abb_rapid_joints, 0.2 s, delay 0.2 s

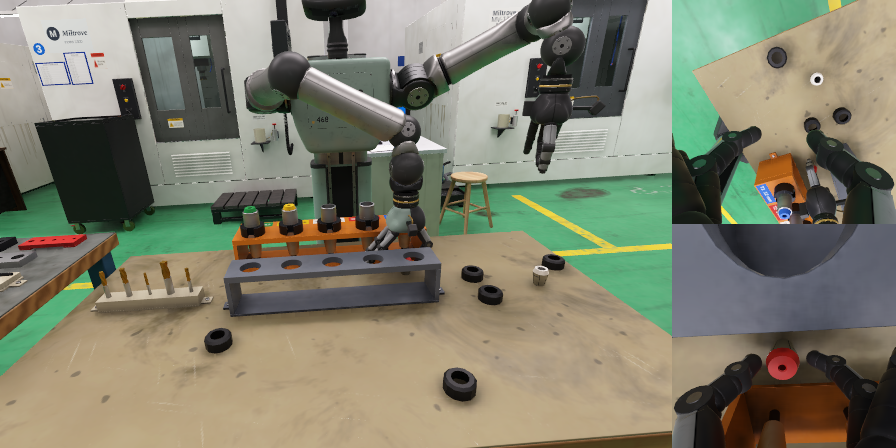R joints 100 -16 -120 77 -59 16 -88, 473 138 35, 0 1 -100, 5 -100 -1, 43, tips 0 -31 145, 23 103 129, 0 30 146, -23 101 131. L joints 149 59 -144 103 -84 26 -81, 471 440 264, -1 -1 -100, 92 -39 0, 44, tips 0 32 145, 23 -103 129, 0 -30 147, -23 -99 132. Torso joints 675. Base. Camera 1265 -28 450, -93 0 -36, 2 100 -5
T_ROB_R: MoveAbsJ [100.2,-15.6,-120.5,77.0,-58.6,16.4,-88.2], vmax, fine, tool0;
T_ROB_R: g_MoveTo 43.4;
T_ROB_R: Set_thumb [0.0,-31.2,144.6];
T_ROB_R: Set_index [23.0,102.6,129.3];
T_ROB_R: Set_middle [0.0,29.8,146.3];
T_ROB_R: Set_ring [-23.0,100.9,130.8];
T_ROB_L: MoveAbsJ [148.6,59.4,-143.8,103.1,-84.3,26.0,-81.0], vmax, fine, tool0;
T_ROB_L: g_MoveTo 43.8;
T_ROB_L: Set_thumb [0.0,31.6,144.7];
T_ROB_L: Set_index [23.0,-102.6,129.0];
T_ROB_L: Set_middle [0.0,-29.9,146.7];
T_ROB_L: Set_ring [-23.0,-98.8,132.5];
Set_torso [674.6];
Set_base [0.0,0.0,0.0];

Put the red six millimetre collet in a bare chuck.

T_ROB_R: MoveAbsJ [99.7,-15.7,-120.2,76.7,-59.0,15.9,-88.4], vmax, fine, tool0;
T_ROB_R: g_MoveTo 37.2;
T_ROB_R: Set_thumb [0.0,-27.2,144.6];
T_ROB_R: Set_index [23.0,101.9,129.7];
T_ROB_R: Set_middle [0.0,25.8,146.3];
T_ROB_R: Set_ring [-23.0,102.8,128.9];
T_ROB_L: MoveAbsJ [148.4,59.4,-143.8,103.1,-84.1,25.8,-80.9], vmax, fine, tool0;
T_ROB_L: g_MoveTo 43.7;
T_ROB_L: Set_thumb [0.0,31.0,145.3];
T_ROB_L: Set_index [23.0,-102.7,129.8];
T_ROB_L: Set_middle [0.0,-30.0,146.6];
T_ROB_L: Set_ring [-23.0,-103.7,127.8];
Set_torso [676.0];
Set_base [-0.1,0.0,0.0];
